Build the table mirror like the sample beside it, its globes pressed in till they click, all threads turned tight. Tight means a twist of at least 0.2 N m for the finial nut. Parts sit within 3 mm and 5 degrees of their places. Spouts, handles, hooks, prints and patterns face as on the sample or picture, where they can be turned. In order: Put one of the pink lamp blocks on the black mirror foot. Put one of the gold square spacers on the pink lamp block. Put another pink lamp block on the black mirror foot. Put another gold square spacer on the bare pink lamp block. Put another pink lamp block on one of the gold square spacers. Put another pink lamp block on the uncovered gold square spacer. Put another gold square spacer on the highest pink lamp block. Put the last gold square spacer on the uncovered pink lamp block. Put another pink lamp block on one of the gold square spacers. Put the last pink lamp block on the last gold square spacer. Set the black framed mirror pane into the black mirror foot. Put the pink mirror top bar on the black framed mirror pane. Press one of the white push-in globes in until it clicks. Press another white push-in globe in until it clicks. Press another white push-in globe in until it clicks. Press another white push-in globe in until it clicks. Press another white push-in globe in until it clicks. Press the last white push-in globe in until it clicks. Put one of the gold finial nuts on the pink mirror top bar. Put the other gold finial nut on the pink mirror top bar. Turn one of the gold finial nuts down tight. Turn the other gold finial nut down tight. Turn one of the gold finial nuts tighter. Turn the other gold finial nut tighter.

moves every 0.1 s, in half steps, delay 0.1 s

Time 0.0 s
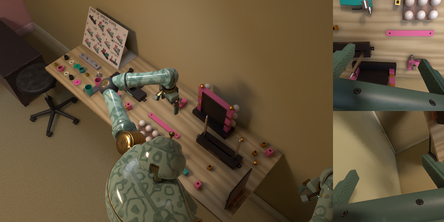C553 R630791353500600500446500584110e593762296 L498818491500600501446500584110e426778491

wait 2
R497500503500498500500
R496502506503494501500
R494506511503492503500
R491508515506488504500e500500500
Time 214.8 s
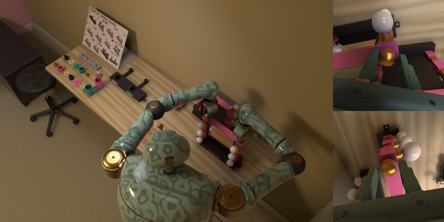C553 R586845458500600500432500427037e623792395 L548845494501600501452500588033e480792466

L498500500500386498500e498480501
L498498500500386500500
L498498500498386500500
L499498498499386498500
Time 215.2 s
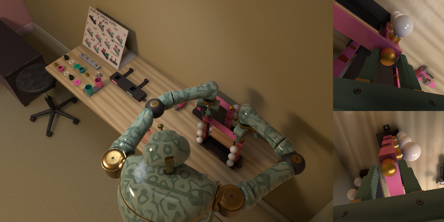C553 R586845458500600500432500427037e623792395 L548846494500600501403500525033e481788466

L499500498500386500500
L498498500500388500500
L499498498500388500500e505476495
L499498498500394500500
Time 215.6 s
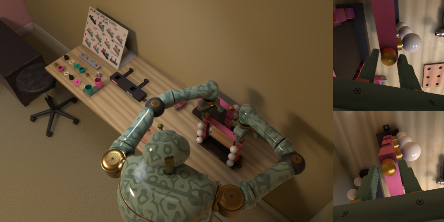C553 R586845458500600500432500427037e623792395 L548846494501600500416500446033e481786466

L499500498500432500500
L498500500500474500500
hold
L500498500500500500467
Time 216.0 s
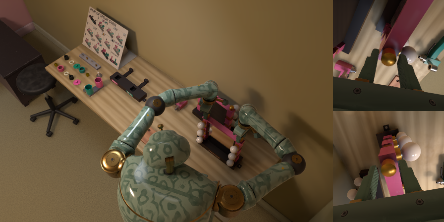C553 R586845458500600500432500427037e623792395 L548846494500600500453500412033e481782465

hold
hold
hold
hold
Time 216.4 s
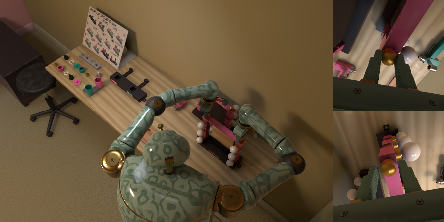C553 R586845458500600500432500427037e623792395 L548846493500600499453500412023e482782465

hold
R500500498500456500496 L500500502500546500500
R499500498500410500500 L500500502500592498500
R498500500500388500500 L500500502500612498500
R498498500500388500500 L500500500500614500500
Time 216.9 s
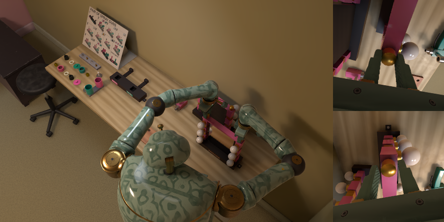C553 R586845457500600500457500410033e623794395 L548846494500600500428500431023e481784465

R499498498500388500500 L500500500502612500500
R499500498500388500500 L500500500500614500500
R500500498500388500500 L500500500500614500500e500512500
R500500500500388500500 L500500500500614500500
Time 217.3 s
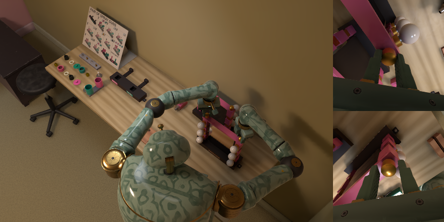C553 R586845457500600501537500407033e623799395 L548846494501600500400501506023e481788466

R498500500500388500500 L500500500500612500500
R499500498500388500500 L498500500500614500500
R500498498500388500500 L498500500500614500500
R500498500500388500500e491536504 L498500500500614500500
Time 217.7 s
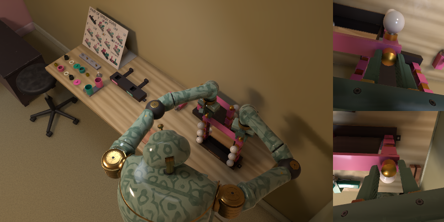C553 R586845457500600501593500463033e622804395 L549846494501600500437501577023e481791466

R498500500500388500500 L498500500500612500500
R498500500500388500500 L498500500500614500500
R500498500502388500500 L498500501500614500500
R500500500500388500500 L498500501500614500500e498508500
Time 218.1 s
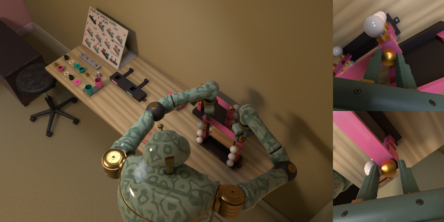C553 R586845457500600500591500542033e620811396 L549846493501600500513500599023e481795466

R500500500500388500500 L498500501500612500500
R500500502500396500467 L498500501500612500500
R500500502500432500500 L498500501500614500500
L498500501502614500500
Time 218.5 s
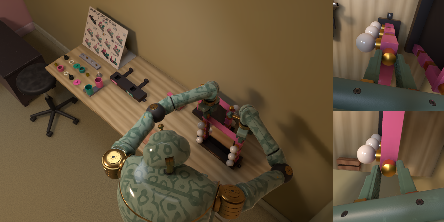C553 R587844457499600501533500594024e618817397 L549846493502600499582499558023e481797466

L498500501502614499500
L497500503500614498500
L497500503500614500500
L497500503500612500500
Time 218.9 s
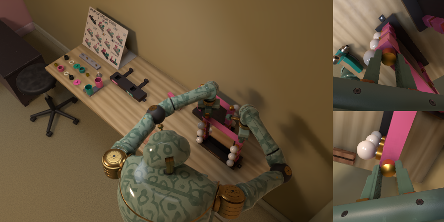C553 R587845457499600500523500597024e617817397 L548845493502600499598498479023e481801465

L497500503502612500500
L499500504500614500500
L499500504500614500500
L500500502500606498510e500504498
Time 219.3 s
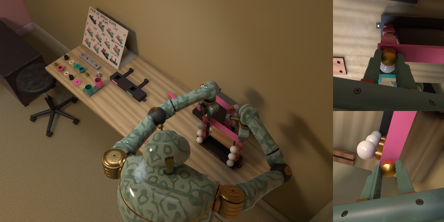C553 R587845457499600500523500597024e617817397 L548845493501600499551499414023e482803464

L500500502500568498500
L500500502500526500500
L500500498500504500500
hold
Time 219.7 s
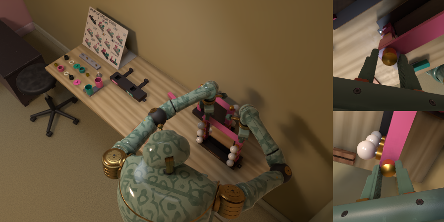C553 R587845457499600500523500597024e617817397 L548846494501600499503499400033e483804464

hold
hold
hold
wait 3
R498500500500542500500 L500498498500454500500
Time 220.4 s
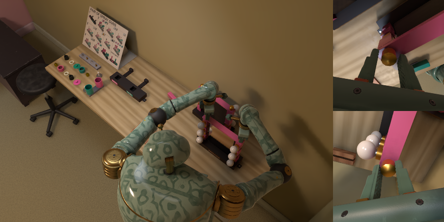C553 R587845457499600500523500597024e617817397 L548846494501600500503500400033e482804464

R498500500500586500500e512482495 L500498498500408500500
R498500500500608500500 L500498500500388500500
R498500500500608500500 L500500500500388500500
R498500500500608500500 L500500498500388500500
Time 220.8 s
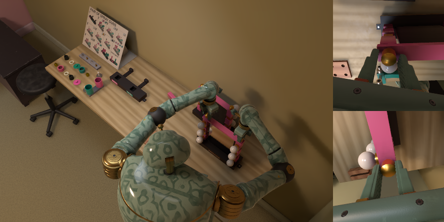C553 R587845457499600501573500568024e619814396 L548845493501600500561499421033e482803465

R498500500498608500500e509474498 L500500500500386500500
R498500500498608500500 L500498500500386500500
R498500500500608500500 L500498500500386500500
R498500500500608500500 L500498500500386500500
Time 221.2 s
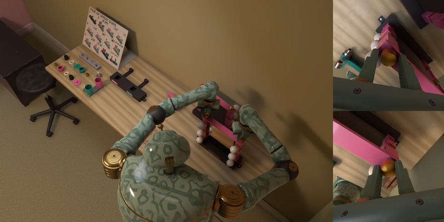C553 R586845457500600501600500496024e621808396 L548846493501600500600498490033e481801465

R498500500500610500500 L500500500500386500500e495480503
R498500501500610500500 L500500500500386500500
R498500501500608500500 L500498500500388500500
R498500501500608500500 L498500500500386500500
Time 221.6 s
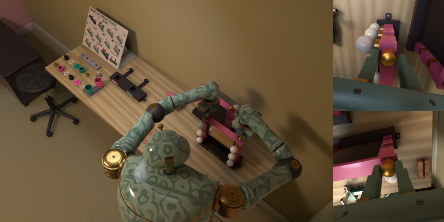C553 R586845457500600501568500426024e622801395 L549846493501600500574499567033e481797466

R498500501500608500500 L500500502500386498500
R498500501500608500500 L500498502500386498500
R498500501500608500500 L500498502498388500500
R498500501500608500500 L498498501498388500500
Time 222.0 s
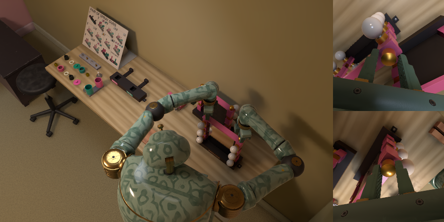C553 R586845457500600501496501400024e623796395 L549846493502600501502499600033e480795466

R498500501500608500500 L498500500500386500500
R498500501500608500500 L498500500500386500500e500478500
R500500502500608500500 L500498502500388500500
R500500502500606500500 L498498501500388500500
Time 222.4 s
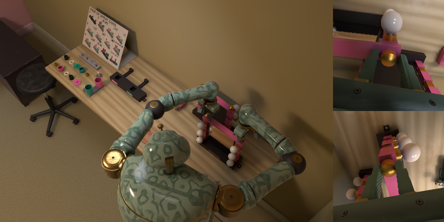C553 R586845457500600500426500432024e623790395 L549846493501600501428500569033e480791466

R500500502500608500500e500488498 L498500500500386498500
R500500502500608500500 L498500500500386498500
R500500500500608500500 L498500500498386500500
R500500500500608500500 L498500500498388500500
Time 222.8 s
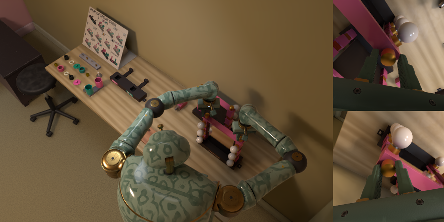C553 R587845457500600500400500504024e623787395 L548846493501600501400501494033e480788466

R500500500500608500500 L500498500500388500500
R500500500500608500500 L498498500500388500500e501478496
R500500500500608500500 L498500500500394500466
R500500500500608498500 L498500500500432500500
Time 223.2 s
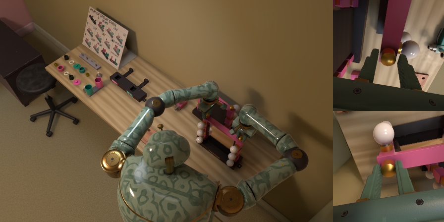C553 R587845457499600500432500573024e622782395 L548846493500600500436500424033e481784465

R500500500500608498500 L500498498500474500500
R500500500500608500500
R500500500500602500510
R500500500500564500500
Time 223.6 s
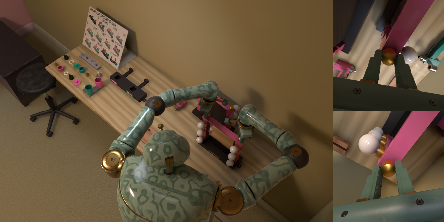C553 R587845457499600500504500600024e621776395 L548846493500600500453500412024e481783465

R500500500500524500500
hold
hold
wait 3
R499500496
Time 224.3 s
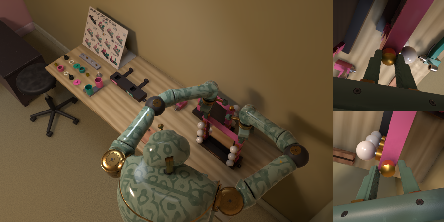C553 R587845457499600500523500597034e621775395 L548846493500600500453500412024e481783465

hold
R500498498
hold
hold
R500500498500456500500 L500500498500546500500
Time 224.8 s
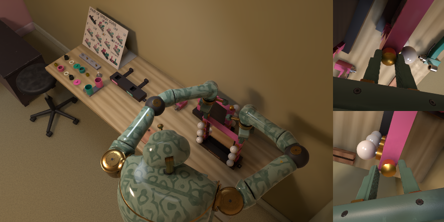C553 R587845457499600500523500597034e621775395 L548846493500600500452500412024e481783465

R500500500500414500500 L500500498500592500500
R500500500500394500500 L500500498500612500500
R498498500500392500500 L500500498500614500500
R499498498500392500500 L500500498500614500500e500514502
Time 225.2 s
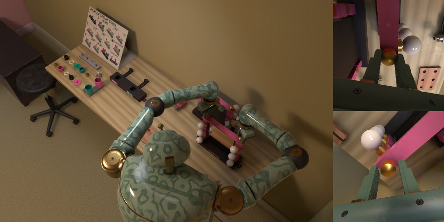C553 R587845457499600500465500594034e622778395 L548846494500600500410501456024e481785466

R499498498502392500500 L500500498500614500500
R498500500502390500500 L500500498500616500500
R498500500500392500500 L500500498500614500500
R498500500500392498500 L499500498500614500500
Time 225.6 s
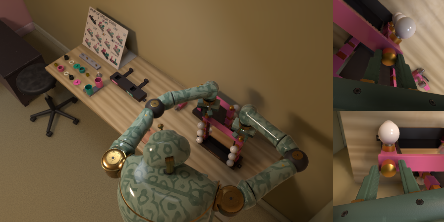C553 R587845457500600500409499541034e623783394 L549846494501600501407501536024e480789466

R499498498500392498500 L499500498500614500500
R499498498500392500500 L499500498500614502500
R498498500500392500500 L499500498500614502500
R498500500500392500500 L499500498500612500500e500510500
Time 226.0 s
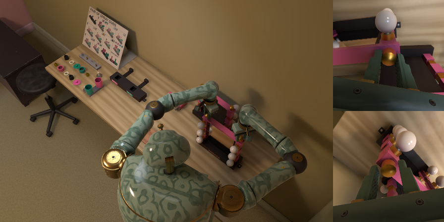C553 R586845457500600500407500465034e623788394 L549846494501600500463500593024e480793466

R498500500500392500500 L499500498500614500500
R499500498500392500500 L497500497500614500500
R499498498500390498500 L496500499502614500500
R499498498500392498500 L496500499502614500500
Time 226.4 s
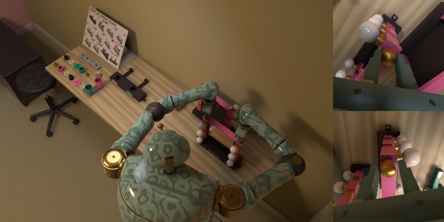C553 R587845457500600500459500409034e623793395 L549846493502600500543499590024e480796466

R496498499500392500500 L496500499502614500500
R496500499500392500500 L498500500500614500500
R498500500500392500500 L498500500500612500500
R500500498500392500500 L498500500500612500500
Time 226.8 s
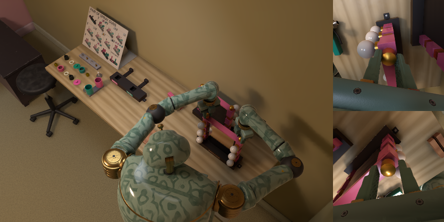C553 R586845457500600501536501407034e623798395 L549846493502600499595499530024e481799466

R500500498500392500500 L498500501500614500500
R500498498500392500500 L498500501500614500500
R500498500500392500500 L498500501500612500500e502506499
R500500500500392500500 L498500501500612498500
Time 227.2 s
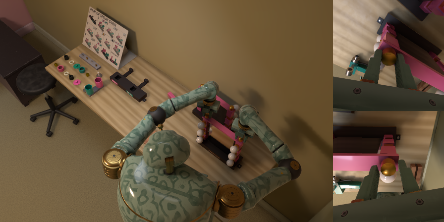C553 R586845457500600501591500459034e622803395 L548846493501600499587498451024e482802465

R500500500500392500500 L498500501500614498500
R500500500500392500500e491534502 L500500502500614500500
R500500500500392500500 L500500500500606500510
R500500500500392500500 L500500500500568500509
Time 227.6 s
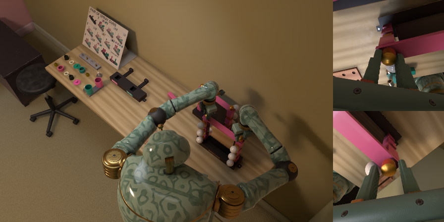C553 R586845457500600500593500536034e621809395 L548846493501600499524499403024e482804464

R500500500500392500500 L500500500500526500500
R500500498500392500500
R500498498500400500500 L499498498500500498500
R498498500500436500500
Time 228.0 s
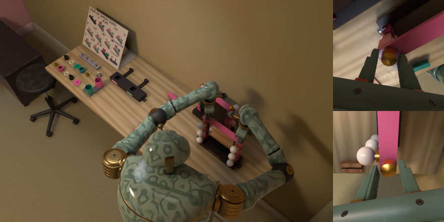C553 R587845457500600500541500591034e619815396 L548846494501600499503499400033e483804464

R498500500500476500500 L500500500500500500500
R500500500500496500500
R500498498500500500466 L500498498
hold
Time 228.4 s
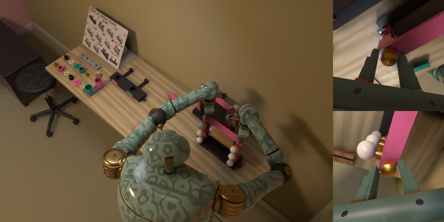C553 R587845457499600500522500597034e618817397 L548846494501600500503499400033e483805464

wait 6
L499498498
hold
hold
R499500498500544500500e502496499 L499498498500454500500
R497500497500588500500 L499498498500408500500
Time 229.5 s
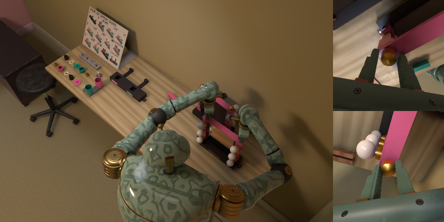C553 R587845457500600500522500597024e618817397 L548846494501600500503499400033e482805464

R497500497500608500500 L499498498500388500500
R497500497500610500500 L500500498500388500500
R497500497500610500500 L500500498500386500500
R499500498500610500500e509474496 L500498498500386500500
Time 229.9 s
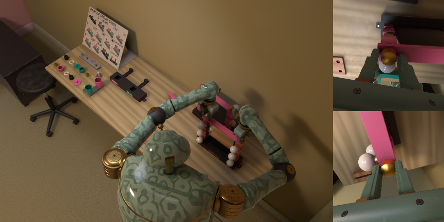C553 R587845457500600501579500561024e620812396 L548846493501600499569499427033e481803465

R498498500500610500500 L500498498500386500500
R498498500500610500500 L500498500500386500500e495480505
R498498500500610500500 L500498500500386500500
R498498500500608500500 L500498502500388500500
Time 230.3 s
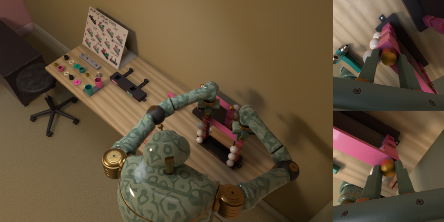C553 R586845457500600501599500486024e622806395 L548846493502600500600498501033e481800466

R498498500500608500500 L500500500500386500500
R498498500500608500500 L500498500500386500500
R500498500500608500500 L500498498500386500500
R500498500500608500500 L500498500500386500500
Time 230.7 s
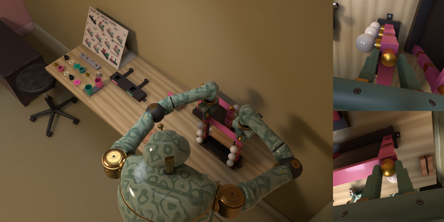C553 R586845457500600501560501420024e623800395 L548846493502600500567499574033e480797466

R500498500500608500500 L500498500500386498500
R500498500500610500500 L498500500500386500500
R500498500500610500500 L498498500500386500500e502478500
R500498500500608500500 L500498500500386500500
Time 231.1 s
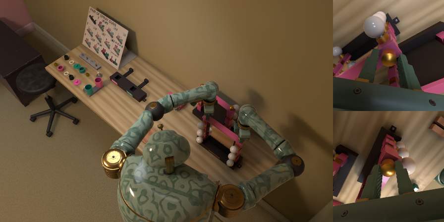C553 R586845457501600500487501401024e623794395 L548846493501600501492500600033e480795466

R500498498500608500500 L500498500500388498500
R500498498500608500500 L498500500499388498500
R500498498500608500500 L498498500498386500500
R500498498500608500500 L498498500500386500500
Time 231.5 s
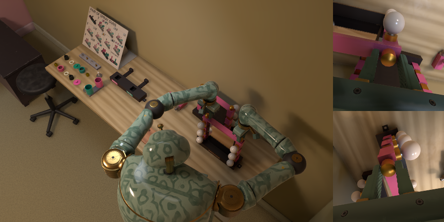C553 R586845458500600500420500440024e623789395 L548846494501600501421501562033e480791466

R500498498500608500500e500486498 L499498498500386500500
R500498498500608500500 L498498500500388500500e501474496
R500498498500608500500 L498498500500386500500
R501498496500608500500 L499496498500386500500
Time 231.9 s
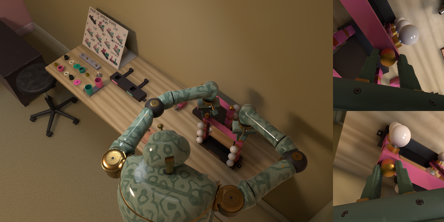C553 R587845458500600500401500514024e623785395 L548846493501600500401501484033e480787466

R501498496500608500500 L499500496500386498500
R501498496500608500500 L499498498500394498467
R499498496500608500500 L499498498500434500500
R499498496500610500500 L499498496500474500500
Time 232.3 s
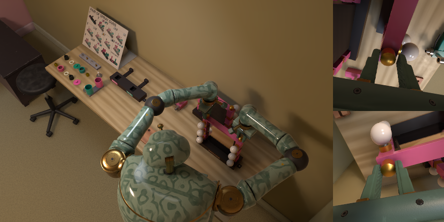C553 R587845457500600500439499579024e622780394 L548846494501600500443501418024e481783465

R499498496500608500500
R499498498500602500510
R499498498500564500500
R500498498500524500500
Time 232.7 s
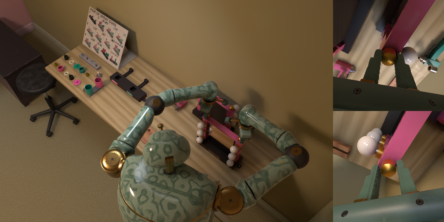C553 R587845457499600501512500599034e621775395 L548846493501600500454501411023e481782465

hold
hold
hold
R499498498500456500500 L499498498500548500500
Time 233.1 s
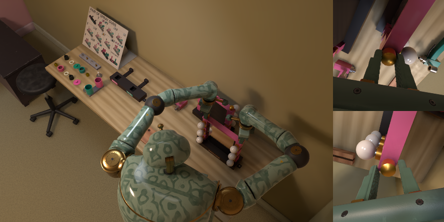C553 R587845457499600500523500597034e621775395 L548846493501600500453501411023e481782465

R498498500500412500500 L500498498500594500500
R498498500500392500500 L500498498500614500500
R498498500500392500500 L500498498500616500500
R499500498500392500500 L499498498500616500500e499516504
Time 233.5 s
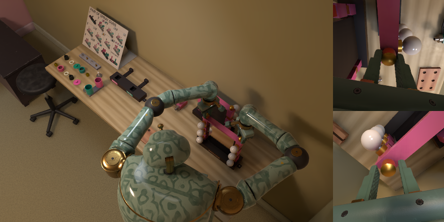C553 R587845457499600500464500593034e622778395 L548846494501600500411501455023e480785466

R499500498500392500500 L499498498500614500500
R498498500500392500500 L499498496500614502500
R498498500500392500500 L499498496500616500500
R499498498500394500500 L499498496500616500500
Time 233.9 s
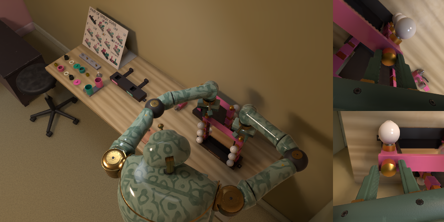C553 R587845458500600500408500540034e623783395 L548846494501600500406501535023e480789466

R497498497502394500500 L499498496500614500500
R497498497502392500500 L497498495502614500500e501510502
R497500497500392498500 L497498495502614500500
R499500498500390498500 L497498497500616502500
